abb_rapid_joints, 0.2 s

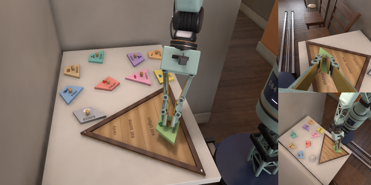R joints 7 45 140 -66 -36 -9, 603 114 92, 23 51 -83, 92 -40 1, 14. Torso joints 153. Camera 787 665 698, -11 -75 -65, -99 14 0
MoveAbsJ [6.7,45.3,139.5,-65.9,-35.6,-8.6], vmax, fine, tool0;
g_MoveTo 14.2;
Set_torso [152.5];

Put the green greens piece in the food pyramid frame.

MoveAbsJ [4.8,45.8,136.7,-77.4,-34.8,-3.9], vmax, fine, tool0;
g_MoveTo 0.3;
